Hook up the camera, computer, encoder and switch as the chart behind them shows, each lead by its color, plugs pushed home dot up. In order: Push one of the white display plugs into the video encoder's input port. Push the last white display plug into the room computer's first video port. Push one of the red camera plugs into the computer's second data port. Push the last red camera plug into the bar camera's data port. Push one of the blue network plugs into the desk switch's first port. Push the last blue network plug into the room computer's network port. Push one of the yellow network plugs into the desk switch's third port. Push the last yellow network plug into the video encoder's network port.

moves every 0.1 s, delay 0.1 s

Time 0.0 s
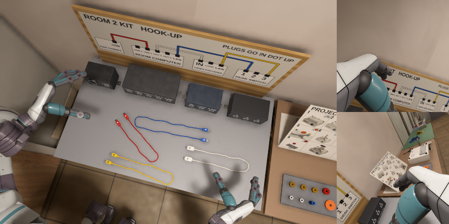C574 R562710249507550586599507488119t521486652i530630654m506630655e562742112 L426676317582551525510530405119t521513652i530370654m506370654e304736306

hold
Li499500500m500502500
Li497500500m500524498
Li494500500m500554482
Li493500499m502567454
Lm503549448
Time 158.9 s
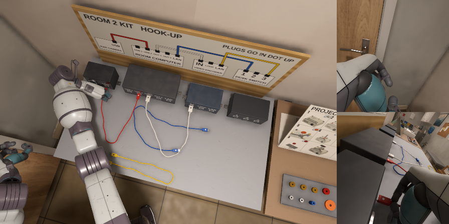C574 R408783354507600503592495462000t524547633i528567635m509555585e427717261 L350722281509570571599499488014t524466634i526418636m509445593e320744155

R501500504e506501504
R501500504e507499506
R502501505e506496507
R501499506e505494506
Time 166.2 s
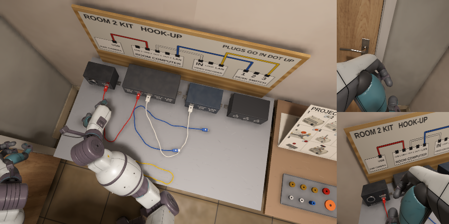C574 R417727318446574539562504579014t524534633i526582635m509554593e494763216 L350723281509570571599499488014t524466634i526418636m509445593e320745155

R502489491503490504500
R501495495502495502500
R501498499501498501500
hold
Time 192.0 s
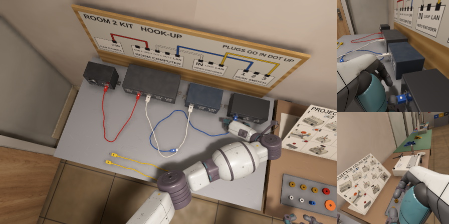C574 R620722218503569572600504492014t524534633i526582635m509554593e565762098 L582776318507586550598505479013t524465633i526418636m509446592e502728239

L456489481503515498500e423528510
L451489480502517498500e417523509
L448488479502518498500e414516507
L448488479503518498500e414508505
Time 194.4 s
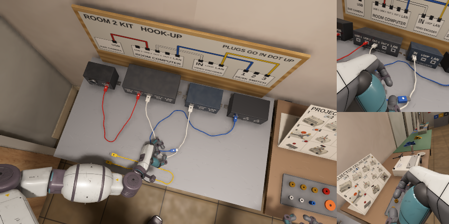C574 R619722218503569572600503492014t524534633i526582635m509554593e565762098 L495778280567573516524499403013t524465633i526418635m509445592e361692241

L511524508t500497499i500503499m500500498
L507519506501499500500t501495498i501506498m500500496
L504513503t500501501i500499501m500500501
L502510501
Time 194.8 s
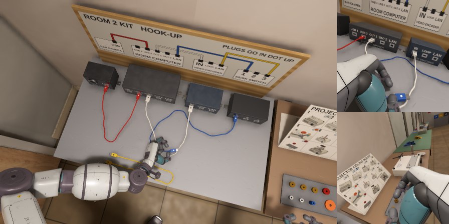C574 R620722218503569572600503492014t524534633i526582635m509554593e565762098 L499788284567572518525500403005t525460631i527423633m509445589e366705238

L501507500i499496502m500500503
L501505500m500500501
L504503499
L507501497t500501500
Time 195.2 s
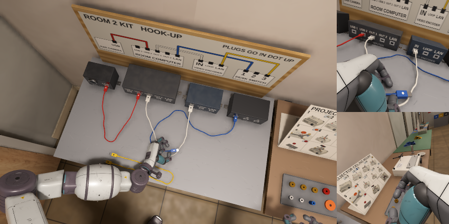C574 R619722218503569572600503492014t524534633i526582635m509554593e565762098 L500791284567572518525500403010t524463633i526420635m509446593e366706237

L508501497t499502500
L507502498
L506502499
L505503499
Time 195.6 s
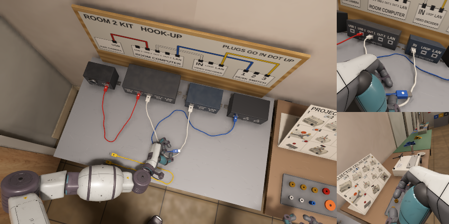C574 R619722218503569572600503492014t524534633i526582635m509554593e565762098 L503791284567572518525500403010t524464633i526420635m509446593e368709236

hold
L502502500t499502501
hold
Lm500500501
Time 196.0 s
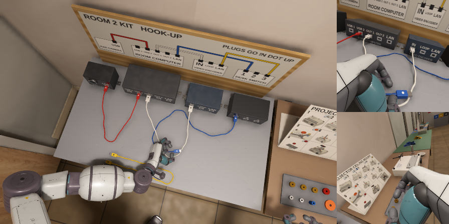C574 R619722218503569572600503492014t524534633i526582635m509554593e565762098 L504791284567572517525500403011t524464632i526420635m509446593e368710236

Lt499503502
Lt500499501i501503500
Lt500496501i501505500
Li501505500
Li500505500
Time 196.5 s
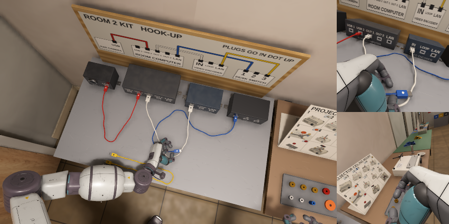C574 R619722218503569572600503492014t524534633i526582635m509554593e565762098 L504791284567572517525500403009t524463633i527422635m509446593e369710236

Lt499497500i500505500
Li500505500
Lt499496500i500505500
Lt499496500i500505500
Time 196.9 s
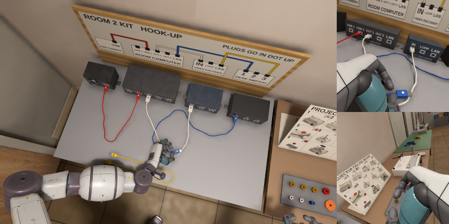C574 R619722218503569572600503492014t524534633i526582635m509554593e565762098 L504791283567572517525500403003t525460634i527428636m509446593e369710236

Lt499495500i501505500
Lt499495499i501505499
Lt499495499i501505499
Lt499495499i501505499
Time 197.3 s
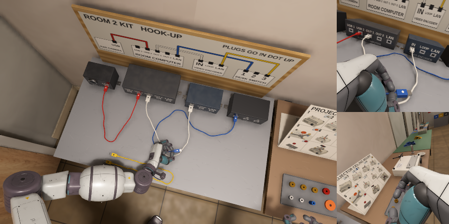C574 R619722218503569572600503492014t524534633i526582635m509554593e565762098 L504791283567572518525500403000t525456634i528435635m509446593e369710236

L499501501t499499499i500501500
L499499503t499496498i500503498m500500498
L499498505t500493497i501505497m500501496
L499497508t500492497i501506497
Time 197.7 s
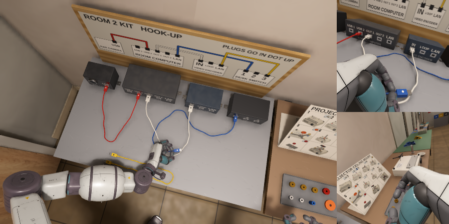C574 R620722218503569572600503492014t524534633i526582635m509554593e565762098 L504791284567572518525500403000t525456634i528435636m509446593e369710236

L499498510m500500496
L499500511i501506496m500500496
L499502508m500500496e502497505
L500502504m500500496e502499503
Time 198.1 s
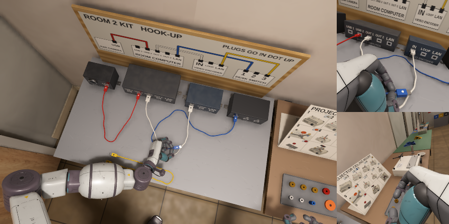C574 R619722218503569572600503492014t524534633i526582635m509554593e565762098 L504790288567572518525500403000t524455634i528435636m509446588e369709237

L500502501t500494497i501505496m500500498
Lt500500498i500497498m500500502
Lt500508499i499487499m500500506
Lt500511501i498484500m500500506
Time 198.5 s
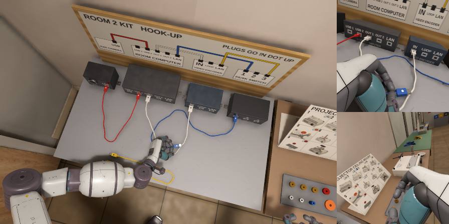C574 R620722218503569572600503492014t524534633i526582635m509554593e565762098 L504791289567572518525500403000t524455633i528434636m509446585e369709238

Lt500512501i498486501m500499506
Lt500509500
Lt499506500
Lt499505500
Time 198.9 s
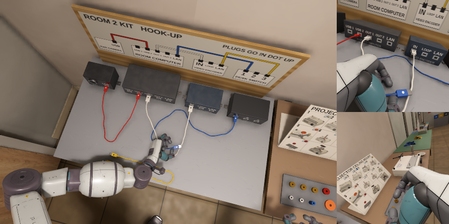C574 R619722218503569572600503492014t524534633i526582635m509554593e565762098 L503791289567572518526500403014t525466633i526418636m509446593e369709238

Lt499503501
hold
Lt499501501
Lt499500500
hold
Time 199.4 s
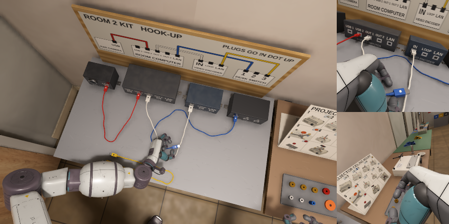C574 R620722218503569572600503492014t524534633i526582635m509554593e565762098 L503791289567572518526500403017t525468633i526417636m509445593e369709238

L500499499t499500500
L501495499500499500500t499500500
L504493499500498500500t499499500
L507494499500497500500
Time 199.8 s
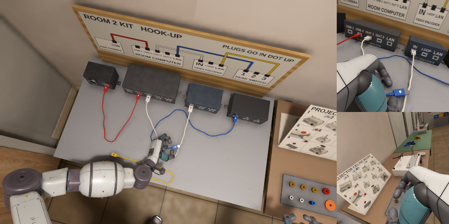C574 R619722218503569572600503492014t524534633i526582635m509554593e565762098 L504789288567572518526500404016t524468633i526417636m509445593e369709238

L508498498500496500500t500499500
L507503499
L505507499500498500500t501499500
L502509500
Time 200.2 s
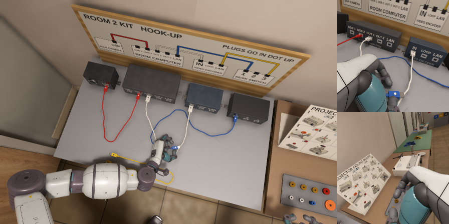C574 R620722218503569572600503492014t524534633i526582635m509554593e565762098 L506789288566572521530500405015t524467633i526417636m509445593e371713237

L500507500
hold
hold
Li500502500
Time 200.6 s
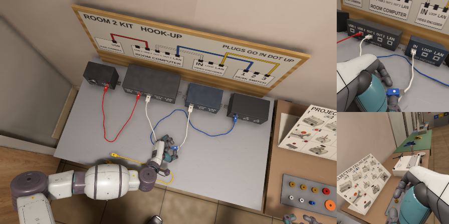C574 R619722218503569572600503492014t524534633i526582635m509554593e565762098 L507791288566572521531500405014t526466633i526417636m509445593e372715236

Lt499496501i501505500
Li501505500
Li501505500
Lt498502500i500505500
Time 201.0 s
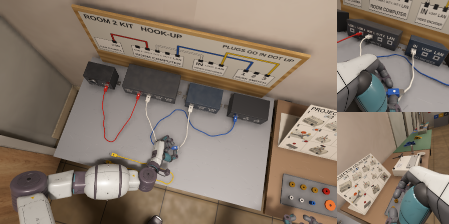C574 R619722218503569572600503492014t524534633i526582635m509554593e565762098 L507791287566572521531499405010t526464634i527422636m509445593e372714236

Li500505500
Li500505500
Li501505500
Li501505500
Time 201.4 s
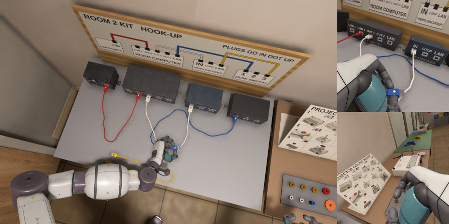C574 R619722218503569572600503492014t524534633i526582635m509554593e565762098 L507791288566572521531499405008t526465633i527428636m509446593e372714236

Li501505500
Lt498497499i500503498
Lt500487496i502511493m500500497
Lt501478491i504519487m500501496
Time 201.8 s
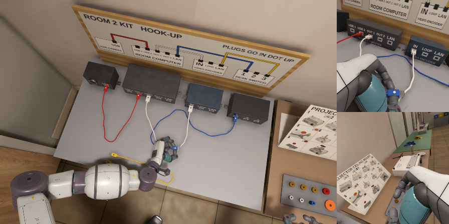C574 R619722218503569572600503492014t524534633i526582635m509554593e565762098 L507791288566572521531499405005t526464633i527432635m509446592e372715236

Lt501475488i505522485m500500496
L500503501t501475488i505523485m500500496
Lm500500496
Lt501474488m500500496
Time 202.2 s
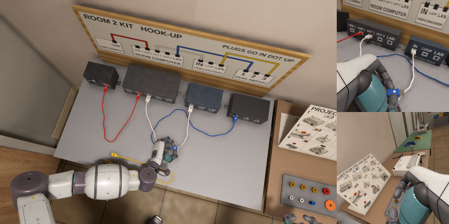C574 R619722218503569572600503492014t524534633i526582635m509554593e565762098 L507791288566572521531499405004t526463633i527432636m509446587e372715236

Lt501474487i505524484m500500496
hold
Lm500500496
hold
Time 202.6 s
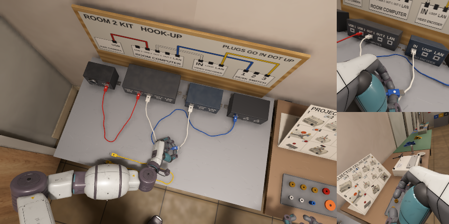C574 R619722218503569572600503492014t524534633i526582635m509554593e565762098 L507791288566572521531499405003t526463634i528432636m509446583e372715236

hold
Lt501473486i505525483m500499498
hold
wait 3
L501497501
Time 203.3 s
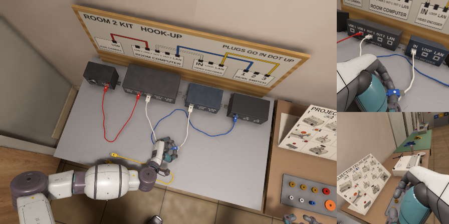C574 R619722218503569572600503492014t524534633i526582635m509554593e565762098 L507791288566572521531499405004t526463634i528433636m509445579e372715236

L501490501500499501500e500494506
L500483503500497501500
L498479507500495501500t502476488i505523485m500499499
L496480511500490501500t501479491i504519488m500499497
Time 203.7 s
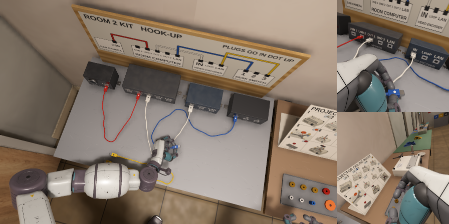C574 R620722218503569572600503492014t524534633i526582635m509554593e565762099 L507786289565573523534500406004t526463634i528433637m509445579e372713238

L495482517500486501500t500483493i503516491
L495484520500483502500t500484493i503515491m500500499
L495485522500482503500t501481492i504518489m500500501e519517502
L494487522500481503500t501479490i504520487e522518503
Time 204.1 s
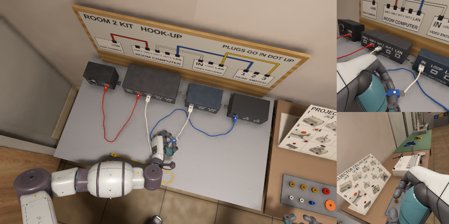C574 R619722218503569572600503492014t524534633i526582635m509554593e565762098 L504778296557574535552500415004t525463634i528432637m509444577e375715238

L494488524500481502500t502477489i504522485e525520502
L494492524499481502500t502475487i505524483e526522501
L494496525499481503500t503472485i506526481m500501501e529522502
L494500526499480503500e531521502
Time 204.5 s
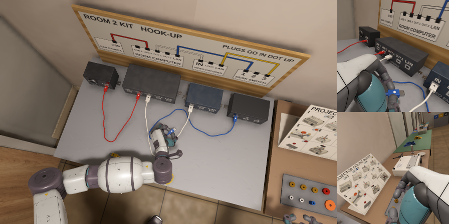C574 R619722218503569572600503492014t524534633i526582635m509554593e565763099 L500774308542576549575501434004t525462634i528432637m509444578e387725240

L494503526499480502500e533520502
L493505527499481502500e533519502
L493507527499481502500e534517503
L493505527499481502500e536514505
